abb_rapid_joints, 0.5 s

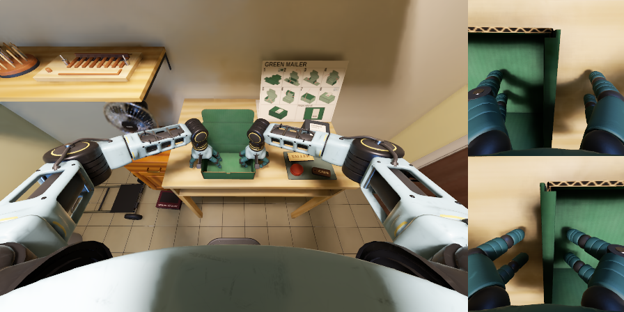R joints 63 23 -91 78 67 -74 -31, 481 -89 890, 0 -1 -100, 1 100 -1, 52, tips 19 -35 125, 19 33 123, -19 33 124, -19 -33 124. L joints 62 31 -90 82 68 -73 -36, 482 132 890, 0 0 -100, 1 100 0, 112, tips 19 66 131, 19 -66 131, -19 -67 131, -19 66 131. Torso joints 839. Base. Head 0 58. Camera 124 0 1524, 53 0 -85, 0 -100 0
T_ROB_R: MoveAbsJ [63.1,23.3,-91.3,78.0,67.3,-74.1,-31.1], vmax, fine, tool0;
T_ROB_R: g_MoveTo 51.9;
T_ROB_R: Set_thumb [18.6,-34.7,124.9];
T_ROB_R: Set_index [18.6,33.4,123.4];
T_ROB_R: Set_middle [-18.6,33.1,123.6];
T_ROB_R: Set_ring [-18.6,-33.1,123.7];
T_ROB_L: MoveAbsJ [62.0,30.6,-89.6,81.8,67.5,-73.2,-35.8], vmax, fine, tool0;
T_ROB_L: g_MoveTo 111.7;
T_ROB_L: Set_thumb [18.6,65.5,131.0];
T_ROB_L: Set_index [18.6,-65.8,131.2];
T_ROB_L: Set_middle [-18.6,-66.6,131.3];
T_ROB_L: Set_ring [-18.6,65.9,131.4];
Set_torso [838.6];
Set_base [0.0,0.0,0.0];
Set_head [0.1,57.9];

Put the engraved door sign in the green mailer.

T_ROB_R: g_MoveTo 111.7;
T_ROB_R: Set_thumb [18.6,-65.9,130.8];
T_ROB_R: Set_index [18.6,66.0,131.3];
T_ROB_R: Set_middle [-18.6,65.7,131.5];
T_ROB_R: Set_ring [-18.6,-65.8,131.2];
T_ROB_L: g_MoveTo 111.2;
T_ROB_L: Set_thumb [18.6,65.8,130.9];
T_ROB_L: Set_index [18.6,-66.6,131.6];
T_ROB_L: Set_middle [-18.6,-66.4,131.4];
T_ROB_L: Set_ring [-18.6,65.8,131.5];
Set_base [0.1,-0.1,0.0];
